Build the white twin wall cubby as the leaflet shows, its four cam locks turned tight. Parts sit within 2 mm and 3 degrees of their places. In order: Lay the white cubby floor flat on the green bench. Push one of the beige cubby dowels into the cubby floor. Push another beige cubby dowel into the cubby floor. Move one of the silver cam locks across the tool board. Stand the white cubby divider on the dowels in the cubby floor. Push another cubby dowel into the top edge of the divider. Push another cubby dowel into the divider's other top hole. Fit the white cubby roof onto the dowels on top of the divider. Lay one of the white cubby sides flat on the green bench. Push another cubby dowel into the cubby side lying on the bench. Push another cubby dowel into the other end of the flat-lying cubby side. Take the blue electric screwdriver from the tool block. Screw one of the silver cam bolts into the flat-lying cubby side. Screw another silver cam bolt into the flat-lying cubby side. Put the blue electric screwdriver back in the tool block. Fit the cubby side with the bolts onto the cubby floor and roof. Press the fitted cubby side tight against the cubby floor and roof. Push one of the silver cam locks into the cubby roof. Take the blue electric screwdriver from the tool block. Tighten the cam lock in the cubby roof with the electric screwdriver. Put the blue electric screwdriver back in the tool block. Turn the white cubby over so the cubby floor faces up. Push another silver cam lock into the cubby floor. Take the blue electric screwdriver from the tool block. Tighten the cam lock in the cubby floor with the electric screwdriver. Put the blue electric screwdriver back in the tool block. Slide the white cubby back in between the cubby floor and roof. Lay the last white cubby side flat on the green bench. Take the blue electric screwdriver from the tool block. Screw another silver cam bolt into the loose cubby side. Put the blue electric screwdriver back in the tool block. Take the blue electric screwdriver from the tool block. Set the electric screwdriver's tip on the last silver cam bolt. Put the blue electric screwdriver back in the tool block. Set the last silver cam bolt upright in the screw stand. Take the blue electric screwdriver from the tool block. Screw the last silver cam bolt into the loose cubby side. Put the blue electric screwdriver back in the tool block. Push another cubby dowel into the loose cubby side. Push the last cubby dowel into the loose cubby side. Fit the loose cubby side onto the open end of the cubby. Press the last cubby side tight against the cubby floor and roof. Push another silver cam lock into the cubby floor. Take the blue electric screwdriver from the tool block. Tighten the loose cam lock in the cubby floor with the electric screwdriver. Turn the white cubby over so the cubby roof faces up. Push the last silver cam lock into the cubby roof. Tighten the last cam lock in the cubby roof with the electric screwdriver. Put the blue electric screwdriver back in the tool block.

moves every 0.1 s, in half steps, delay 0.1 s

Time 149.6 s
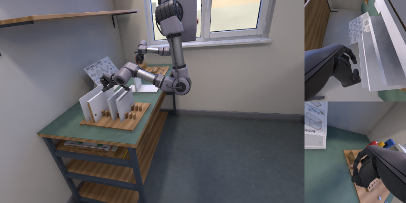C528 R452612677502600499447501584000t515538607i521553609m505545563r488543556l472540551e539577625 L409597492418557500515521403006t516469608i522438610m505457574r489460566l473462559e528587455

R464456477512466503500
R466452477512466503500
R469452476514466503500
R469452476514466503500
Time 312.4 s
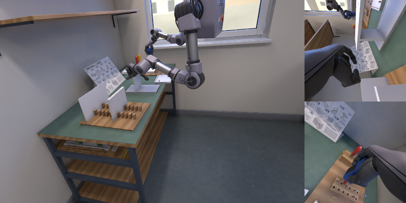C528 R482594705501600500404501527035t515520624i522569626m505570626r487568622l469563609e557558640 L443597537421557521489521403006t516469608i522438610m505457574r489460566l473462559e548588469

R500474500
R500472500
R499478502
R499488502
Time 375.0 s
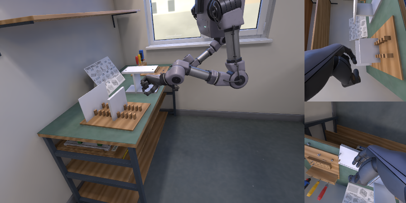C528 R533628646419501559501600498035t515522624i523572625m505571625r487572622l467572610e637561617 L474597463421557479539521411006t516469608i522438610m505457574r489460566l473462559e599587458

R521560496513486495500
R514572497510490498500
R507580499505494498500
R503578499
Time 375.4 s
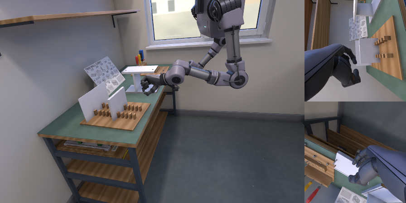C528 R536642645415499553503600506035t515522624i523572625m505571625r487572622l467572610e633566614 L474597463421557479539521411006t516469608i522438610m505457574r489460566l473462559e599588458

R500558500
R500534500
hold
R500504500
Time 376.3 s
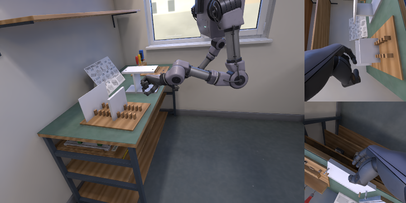C528 R536651645415500552504600506035t515522624i523572625m505571625r487572622l467572610e628570613 L474597463421557479539521411006t516469608i522438610m505457574r489460566l473462559e599587458

R468500519
R471500518
R471500518
R473500517
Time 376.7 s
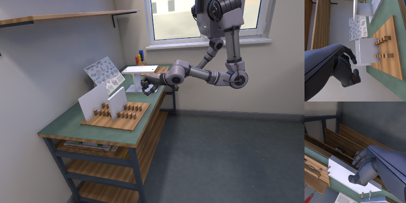C528 R530651649415500552503600506035t515522624i523572625m505571625r487572622l467572610e624572615 L474597463421557479539521411006t516469608i522438610m505457574r489460566l473462559e599587458

R483500510
hold
hold
hold
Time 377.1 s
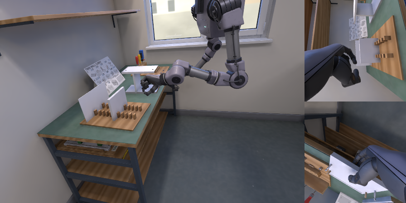C528 R527651650415500552503600506035t515522624i523572625m505571625r487572622l467572610e622573615 L474597463421557479539521411006t516469608i522438610m505457574r489460566l473462559e599587458

Rt500502500i500499500m500499500r500498500l500499500
Rt500505500i500496500m500495500r501494500l501495500
hold
Rt500504500i500496500m500495500r501494500l501495500
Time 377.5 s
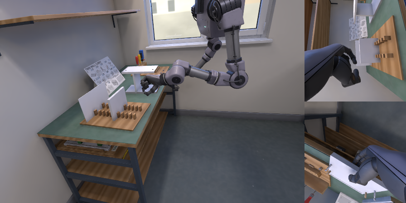C528 R527651650415500552503600506027t515526624i522569625m505568625r487567622l467569610e622573615 L474597463421557479539521411006t516469608i522438610m505457574r489460566l473462559e599587458

Rt500504500i500496500m500495500r501494500l501495500
Rt500504500i500496500m500495500r501494500l501494500
Rt500504500i500496500m500495500r501494500l501494500
Rt500504500i500496500m500495500r501494500l501494500
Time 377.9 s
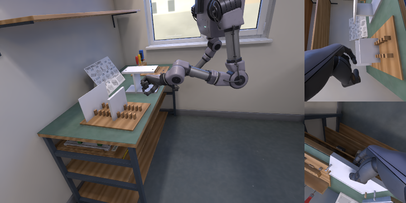C528 R527651650415500552504600506018t515530624i522564625m505562625r488561622l469562610e622573615 L474597463421557479539521411006t516469608i522438610m505457574r489460566l473462559e599587458

Rt500504500i500496500m500495500r501494499l501494500
Rt500504500i500495500m500501500r500499499l501494500
Rt499500500i500495500m500501500l501494500
Rt500507498i500497499m500497499r500498499l500499500
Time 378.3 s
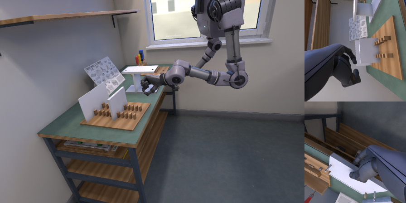C528 R527651650415500552504600506014t515532625i522561626m505561626r488559622l470556610e622573615 L474597463421557479539521411006t516469608i522438610m505457574r489460566l473462559e599587458

Rt502522492i499490496m500492497r500496499
Rt504536483i499483492m500488495r500496498
Rt505539480i498480491m500488495r500494498l500499499
Rl500496499
Rr500495498l500495499
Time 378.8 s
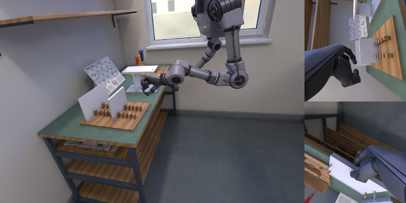C528 R527651650415500552504600507010t515535624i522560625m505559625r488558622l470556610e622573615 L474597463421557479539521411006t516469608i522438610m505457574r489460566l473462559e599587458

R499498502r500494498l500496499
Rm500488494l500496499
R500498500
R510500498
R518500494
R522500494
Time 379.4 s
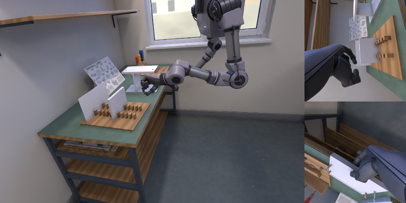C528 R529651650415500552504600507010t515535624i522560625m505559625r488558622l470556610e623572615 L474597463421557479539521411006t516469608i522438610m505457574r489460566l473462559e599587458

R522498494
R522498494
R522500494
R514500497
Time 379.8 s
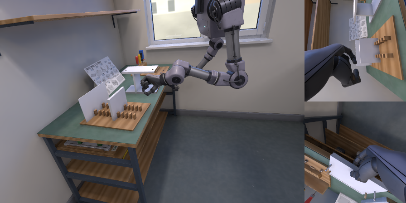C528 R534651649415500552504600507010t515535624i522560625m505559625r488558622l470556610e626570615 L474597463421557479539521411006t516469608i522438610m505457574r489460566l473462559e599587458

Rt506537481l499497499
Rl499497499
Rl499496499
Rt504529487i499485494m500491496r500495498l499497499
Rt501510497i500495498m500497499r500498499l500499500
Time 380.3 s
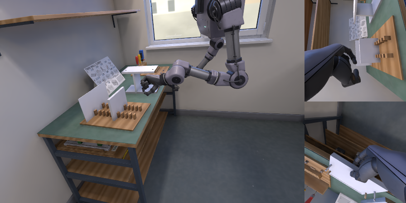C528 R534651649415500552504600507010t515535624i522560625m505559625r488558622l470556609e627570615 L474597463421557479539521411006t516469608i522438610m505457574r489460566l473462559e599587458

Rt500499500i500501500m500501500r500501500l500501500
hold
Ri500501500m500501500r500501500l500501500
Rt500500499r500501500l500501500
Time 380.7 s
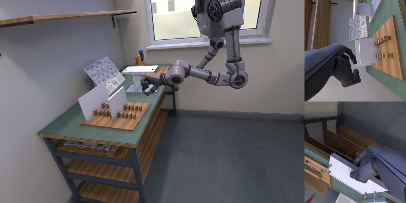C528 R534651649415500552504600506014t515532624i522562625m505561626r488560622l470558610e627570615 L474597463421557479539521411006t516469608i522438610m505457574r489460566l473462559e599587458

Rt500498500i500502500m500503500r500503500l499503500
Rt500493500i501507500m500507500r499508500l498508500
Rt500490500i501511499m500511499r499511499l497512500
Ri501510500r499510500l498509500
Rt500495500i500504500m500504500r500505500l498507500
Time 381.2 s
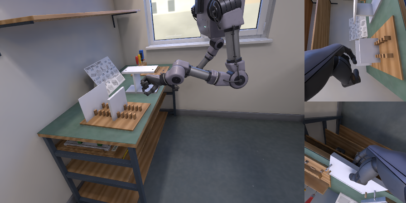C528 R534651649415500552503600506033t515524624i523572625m505571625r487570621l467569610e627570615 L474597463421557479539521411006t516469608i522438610m505457574r489460566l473462559e599587458

Ri500499500
Ri500498500
hold
hold
R490500492500514500500
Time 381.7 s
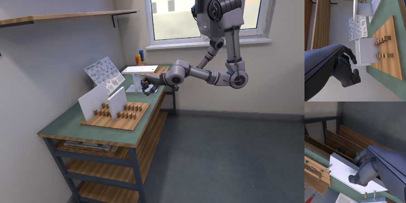C528 R534651649415500552504600506035t515522624i523572625m505572625r487572622l467572610e627570615 L474597463421557479539521411006t516469608i522438610m505457574r489460566l473462559e599587458

R480500485500528500500
R474502479498532499500
R475500481500534500500
R476500484500534500500
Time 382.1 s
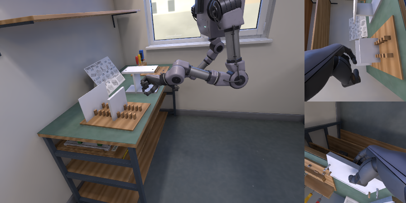C528 R530651646428500569505600505035t515522624i523572625m505572625r487572622l467572610e622577603 L474597463421557479539521411006t516469608i522438610m505457574r489460566l473462559e599587458

R476500484500532500500
R485500489500520500500
R495500496
hold
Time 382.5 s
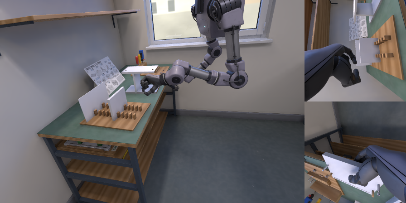C528 R527651644439500580506600504035t515522624i523572625m505572625r487572622l467572610e616582596 L474597463421557479539521411006t516469608i522438610m505457574r489460566l473462559e599587458

hold
Rt500501500i500499500m500498500r500498500l500499500
Rt500504500i500496500m500495500r500495500l501496500
Rm500495500
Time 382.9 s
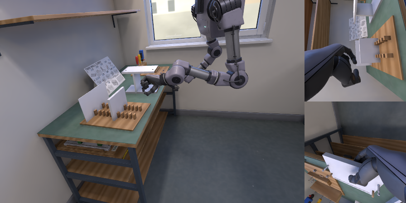C528 R527651644439500579506600504032t515523624i523571625m505570625r487570622l467571610e617582596 L474597463421557479539521411006t516469608i522438610m505457574r489460566l473462559e599587458

Rt500504500i500496500m500495500r500495500l501496500
Rt500503500i500496500m500495500r500495500l501494500
Rt500503500i500496500m500495500r500495500l501494500
Rt500503500i500496500m500495500r500495500l501494500
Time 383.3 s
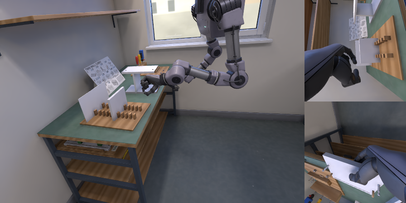C528 R527651644439500579506600504022t515527624i522565625m505563626r488564622l468564610e617582596 L474597463421557479539521411006t516469608i522438610m505457574r489460566l473462559e599587458

Rt500504500i500496500m500495500r500495500l501493500
Ri500496500m500497500r500495500l501493499
Rt500504500i500496500m500500499r500495500l501493499
Rt500504500i500501500r500500499l501494500
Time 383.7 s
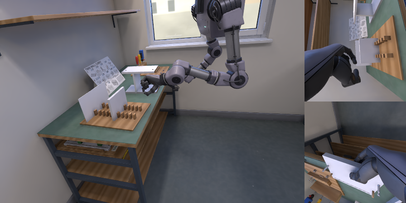C528 R528651644439500579506600504015t515531624i522561625m505560626r488559622l470557609e617582596 L474597463421557479539521411006t516469608i522438610m505457574r489460566l473462559e599588458

Rt500504500i500501500r500501500l500500501
Rt501507498i500495498m500497499r500498499l500499500
Rt502521492i499487496m500492498l500500499
Rt504533484i498480493m500488496r500494498l500498499
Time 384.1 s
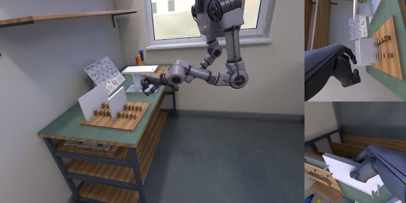C528 R527651644439500579506600505011t515534624i522561625m505560625r488559622l470557610e616582595 L474597463421557479539521411006t516469608i522438610m505457574r489460566l473462559e599587458

Rt505536481i498479491m500489495l500498499
Rm500488495r500494498l500495499
Ri498479491
hold
Rm500488495
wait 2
R500484500
